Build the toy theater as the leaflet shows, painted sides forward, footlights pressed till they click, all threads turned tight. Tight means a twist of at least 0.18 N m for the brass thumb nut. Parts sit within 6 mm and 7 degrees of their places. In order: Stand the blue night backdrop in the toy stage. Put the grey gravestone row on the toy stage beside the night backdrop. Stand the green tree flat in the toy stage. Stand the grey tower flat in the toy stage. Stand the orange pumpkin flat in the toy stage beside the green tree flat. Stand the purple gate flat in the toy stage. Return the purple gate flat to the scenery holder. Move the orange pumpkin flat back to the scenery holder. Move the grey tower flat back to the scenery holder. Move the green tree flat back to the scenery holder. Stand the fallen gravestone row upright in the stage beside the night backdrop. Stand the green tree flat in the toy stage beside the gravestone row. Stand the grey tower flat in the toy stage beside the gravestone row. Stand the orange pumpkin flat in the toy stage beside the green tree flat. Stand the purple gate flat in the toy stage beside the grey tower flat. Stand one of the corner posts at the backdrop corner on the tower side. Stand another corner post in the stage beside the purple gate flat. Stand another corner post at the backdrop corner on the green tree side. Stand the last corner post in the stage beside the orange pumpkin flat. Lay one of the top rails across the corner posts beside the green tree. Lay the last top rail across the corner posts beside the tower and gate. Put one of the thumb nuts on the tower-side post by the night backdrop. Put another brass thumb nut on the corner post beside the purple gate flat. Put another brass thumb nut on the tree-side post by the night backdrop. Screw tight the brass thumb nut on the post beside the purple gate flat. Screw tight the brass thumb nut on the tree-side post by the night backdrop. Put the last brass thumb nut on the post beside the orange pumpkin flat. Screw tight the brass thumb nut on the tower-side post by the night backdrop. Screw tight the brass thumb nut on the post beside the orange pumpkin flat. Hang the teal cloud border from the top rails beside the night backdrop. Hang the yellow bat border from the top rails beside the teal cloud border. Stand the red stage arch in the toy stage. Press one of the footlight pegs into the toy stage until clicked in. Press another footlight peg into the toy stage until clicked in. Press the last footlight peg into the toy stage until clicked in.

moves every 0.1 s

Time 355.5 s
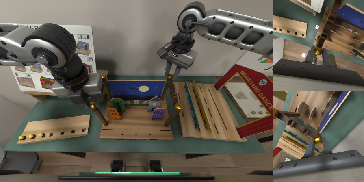C552 R535577330501600500435500576026e598529294 L461578294500600500600500503026e390518283 E500552

R500505500500558501500 L500500500500556500500
R500505500500557501500 L500501501500557500500
R500505500500557500500 L500501501500557500500
R500505500500557500500 L500501501500557500500e501500500
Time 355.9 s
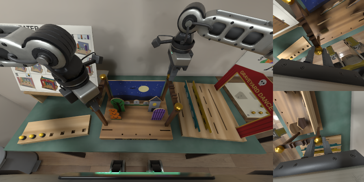C552 R535578330500600500513500599026e598530294 L461578294500600500569500427026e389520284 E500552

R500504500500557500500 L500501501500557501500
R501505500500558500500 L500501500500556501500
R500505501500558500500 L500501501500556500500
R500505501499557500500e500500500 L499501501500557500500
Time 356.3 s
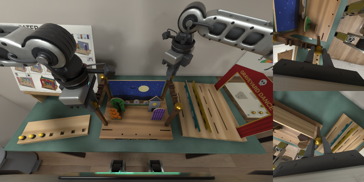C552 R535577330500600501583500556026e598530294 L461578293500600500492500400026e389520284 E500552

R500505500499557500500e500499500 L500501501500557500500
R500505500500557500500 L500501501501556500500
R500505500500557500500 L500501501501556501500
R500505500499557500500 L500501501500557501500e500500501
